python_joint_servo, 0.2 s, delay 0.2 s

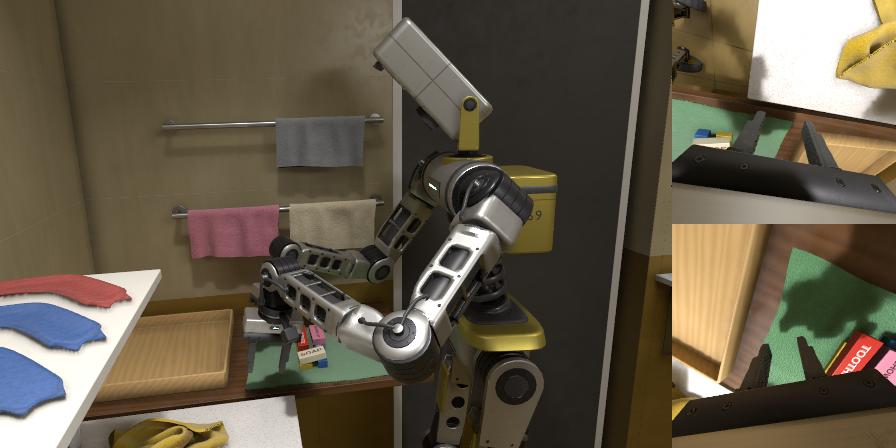R joints 32 2 -34 87 12 -98 -99, 504 -60 59, 28 2 -96, -70 -68 -22, 37. L joints 43 36 -51 101 51 -88 -30, 474 152 84, 21 -14 -97, 96 21 18, 52. Torso joints 488. Base. Camera 332 1020 571, -1 -97 -23, -100 1 -3
right.servo_j([0.560, 0.038, -0.591, 1.516, 0.204, -1.715, -1.725])
right.gripper.move(0.037)
left.servo_j([0.753, 0.625, -0.894, 1.764, 0.897, -1.530, -0.528])
left.gripper.move(0.052)
torso.move(0.488)
base.move(0.000, 0.000, 0.000)

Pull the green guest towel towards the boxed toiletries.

right.servo_j([0.612, 0.014, -0.487, 1.378, 0.201, -1.738, -1.590])
right.gripper.move(0.034)
left.servo_j([0.860, 0.398, -0.980, 1.510, 0.865, -1.601, -0.538])
left.gripper.move(0.045)
